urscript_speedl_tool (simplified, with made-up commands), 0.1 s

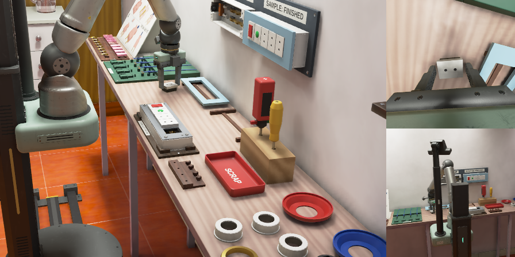R -68 592 1752, 0 100 0, 80 0 60, 61. Base. Camera 619, 1 40 92, 100 -3 0

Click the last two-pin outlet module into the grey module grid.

speedl(in_tool([0.000, 0.000, 0.000, 0.00, 0.00, 0.00]), a=5)
rq_move(170)
set_base([0.000, 0.000, 0.00])
